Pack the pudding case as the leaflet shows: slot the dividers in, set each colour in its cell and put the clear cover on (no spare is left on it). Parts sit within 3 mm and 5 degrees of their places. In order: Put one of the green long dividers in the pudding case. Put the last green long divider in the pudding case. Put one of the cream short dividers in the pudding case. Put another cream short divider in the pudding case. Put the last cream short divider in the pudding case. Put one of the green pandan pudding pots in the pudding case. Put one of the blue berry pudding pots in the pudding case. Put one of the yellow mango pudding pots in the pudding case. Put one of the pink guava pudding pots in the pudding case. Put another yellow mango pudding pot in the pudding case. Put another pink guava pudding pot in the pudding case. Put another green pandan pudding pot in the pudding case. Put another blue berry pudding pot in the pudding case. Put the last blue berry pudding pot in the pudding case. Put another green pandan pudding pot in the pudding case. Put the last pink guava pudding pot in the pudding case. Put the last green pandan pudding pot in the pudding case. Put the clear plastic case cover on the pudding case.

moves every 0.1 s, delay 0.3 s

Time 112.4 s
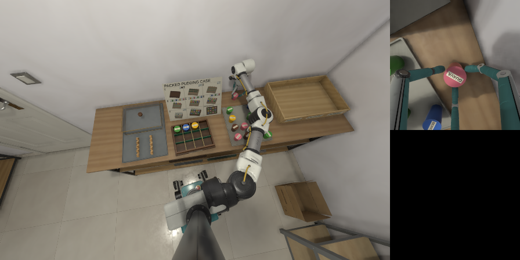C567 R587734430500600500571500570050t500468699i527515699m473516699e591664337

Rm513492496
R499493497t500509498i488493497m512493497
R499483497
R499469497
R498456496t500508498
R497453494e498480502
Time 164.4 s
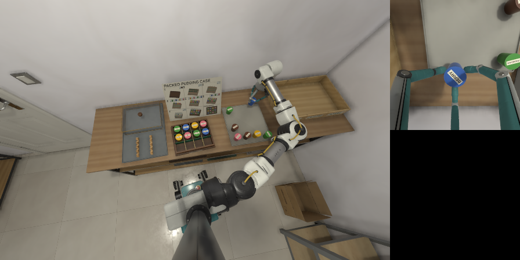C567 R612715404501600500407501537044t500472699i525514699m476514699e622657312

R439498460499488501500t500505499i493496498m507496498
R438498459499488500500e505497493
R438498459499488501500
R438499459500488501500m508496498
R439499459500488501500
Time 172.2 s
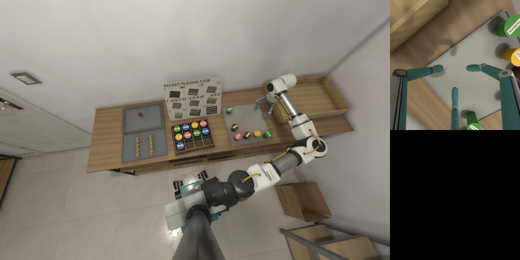C567 R628720385500600500417500444059t500464699i531518699m469518699e635655292

B496540500
B495552500
B494559500
B494562499
B494560499
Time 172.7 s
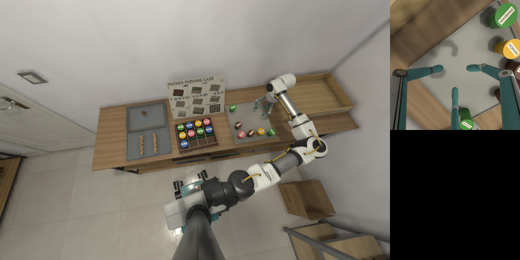C567 R624721384499600500417500444059t500464699i531518699m469518699e633654292

B495556500
B495549500
B496539500
R503502500 B497527500
B499513500
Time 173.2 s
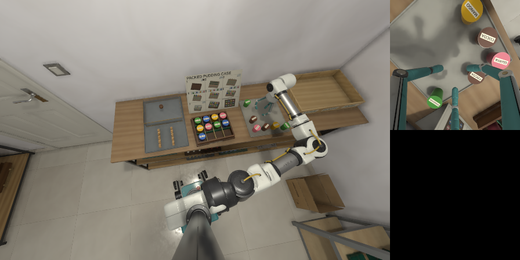C567 R628719385500600500417501444059t500464699i531518699m469518699e639655294

hold
hold
hold
hold
hold
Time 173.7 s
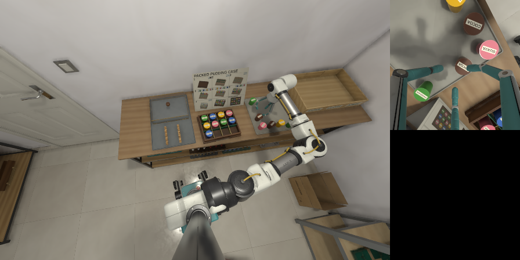C567 R631720386500600500417500445059t500464699i531518699m469518699e638655294

hold
hold
hold
hold
R497498507
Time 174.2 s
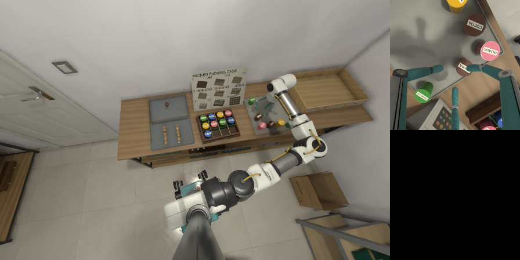C567 R628720385500600500417500445059t500464699i531518699m469518699e635655292

R495498516
R491498531
R489499542
R487499551
R486500555
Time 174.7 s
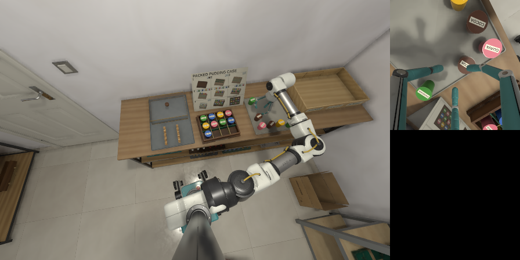C567 R627720388500600500417500444059t500464699i531518699m469518699e634655295

R486502553
R487505547
R490508534
R493511521
R497508510
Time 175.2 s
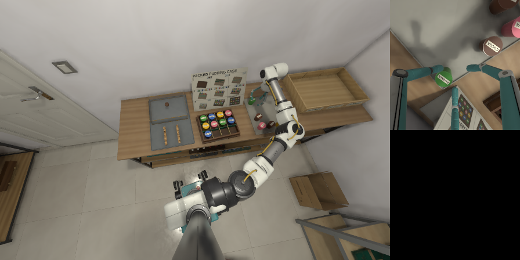C567 R623721409499600500417499445059t500464699i531518699m469518699e621659314

hold
hold
R499499498
hold
hold
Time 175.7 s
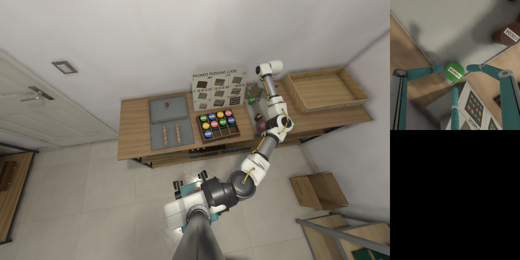C567 R621725417500600500417500444059t500464699i531518699m469518699e611661324

R498506498
R497514498
R497520498
R498520498e496505503
R498513498
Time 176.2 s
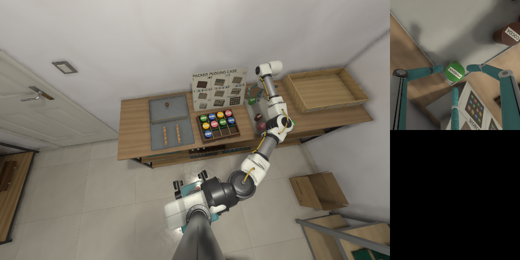C567 R621725417500600500417500444059t500464699i531518699m469518699e611661324

hold
hold
hold
hold
hold
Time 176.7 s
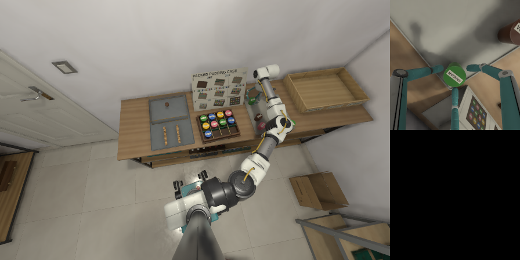C567 R620732417500600500417500444059t500464699i531518699m469518699e611663323

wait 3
Rt500504500i496498500m504498500
hold
Rt500504500i496498500m504497500
Rt500504500i496498500m504498500
Rt500502500m503498500
Rt500507499i491495498m509495498
Rt500511497i487492496m513492496
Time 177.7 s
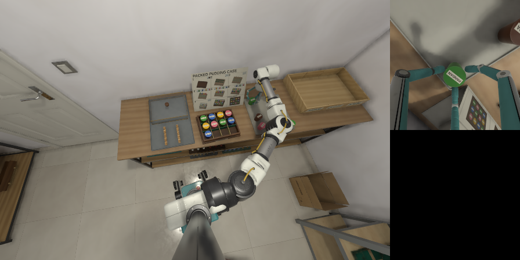C567 R620732417500600500417500445049t500468699i527516699m473515699e611663323

Ri487492496m513492496
R499493498t500509498i489493497m512493497
R499484497m511493497
R498471497
R497460496t500508498
R495458495m510494497
R493464493i490493497
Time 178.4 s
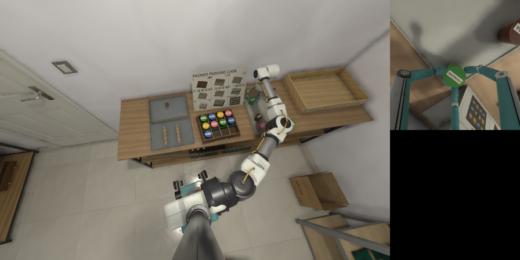C567 R620732416500600500417500444043t500472699i524514699m476514699e611662323

R493475493
R495485494
hold
hold
hold
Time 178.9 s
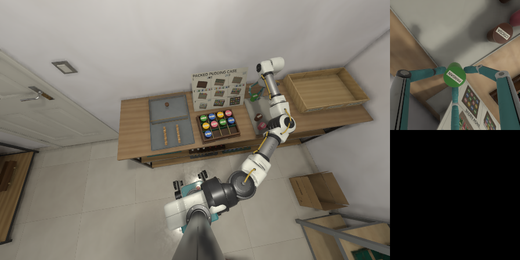C567 R619717415500600500417500445043t500472698i524514699m476514699e613658323

R492494492
R484490484
R471490472500502500500i489493497m511493497
R461492462500503500500
R452496454500503500500
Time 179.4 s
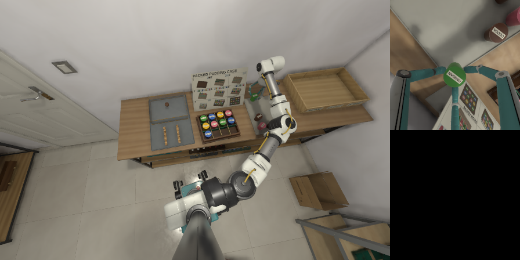C567 R618716414500600500417500445043t500471698i524514699m476514699e613658322

R448497451500504500500
R446498449
R446498449499504501500e517494478
R446499449499504501500
R446499449499504501500
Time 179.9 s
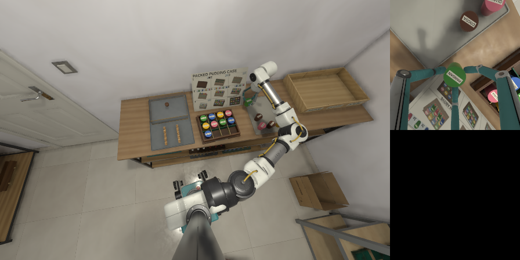C567 R603714401501600501415501447043t500471698i524514699m476514699e623658311

R446499449499504501500
R446499449499504501500
R446499449499504501500
R446498450499504501500
R446498450499504501500
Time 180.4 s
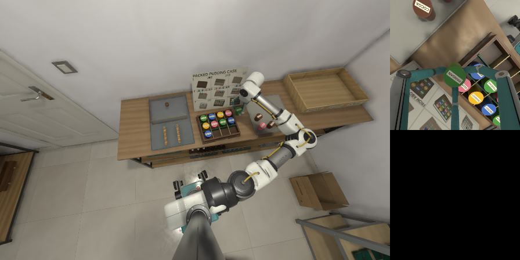C567 R580714379501600501412501452043t500471698i524514699m476514699e629656303

R447499450499504501500
R447499449499504500500
R448501450500504500500
R453511455
R460522463499503501500
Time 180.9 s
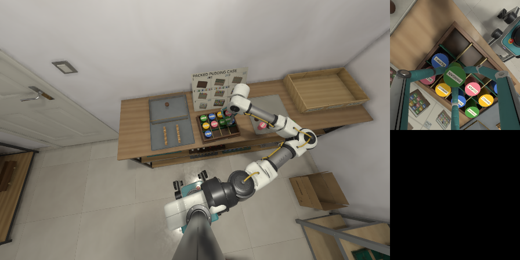C567 R559714360500600501409501458043t500471698i524514699m476514699e630657303

R474532475499502501500
R486535486e500506499
R495532494
R498525498
R499516499m510492497
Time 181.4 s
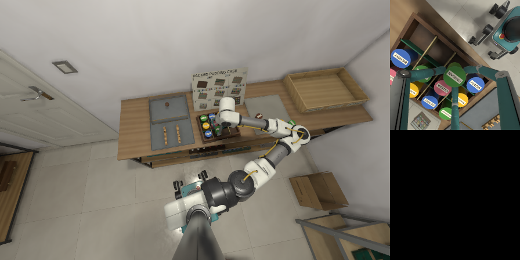C567 R543721345500600500408500461043t500471698i524514699m476514699e626659309

hold
hold
hold
hold
Rt500504500i494497499m506496499
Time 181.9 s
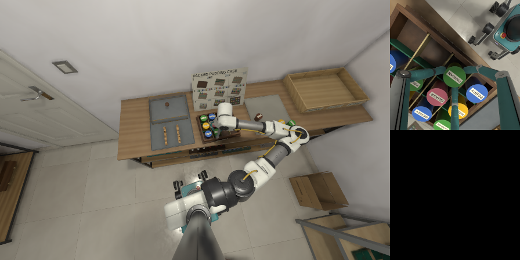C567 R542730344500600500408500462043t500471698i524514699m476513699e626661308

R499499499t500500501i500500501m500500501
R499498499t500499500i501500500m499501500
R500496499t500499500i501501500m499501500
R500487499t500498499i502501499m498501499
R503478499t500497500i502501500m498501500
R516473501500497500500t500495500i505502500m495503500
R533475504500494500500
R550482507500491500500i503502500
R561490509500490500500
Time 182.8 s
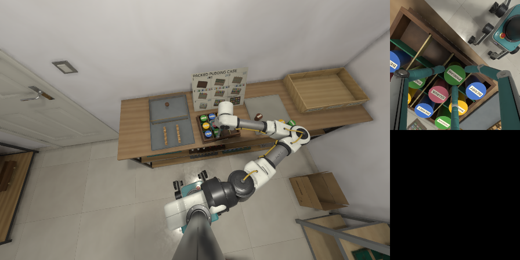C567 R543726344500600500408500461051t500467699i527516699m473516699e627660308

R567495509500488499500
R569498510500488499500
R569498510500488499500t500500501
R569498510501488499500
R570498510501488499500
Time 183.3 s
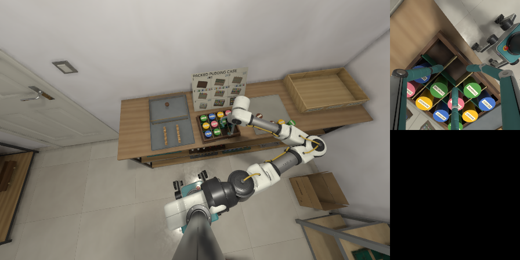C567 R564721348500600500413500450059t500464699i531518699m469518699e635655294

R570498510501488499500
R570498510500488500500i501500501e507493471
R569498510500488500500
R569498511500488500500
R568499510501488499500
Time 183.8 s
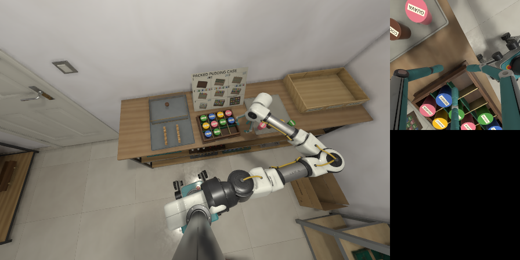C567 R592720353500600500423500436059t500464700i531518699m469518699e642649277

R566502509501488499500
R560505508501489499500
R546509506501492499500
R530511504500495499500
R515509502500497499500
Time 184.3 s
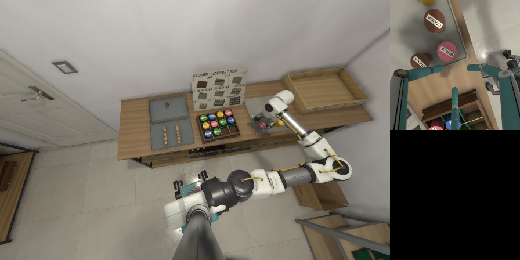C567 R619721358499600500434499424059t500464700i532518700m469518699e643647268

hold
R501501499
hold
hold
hold
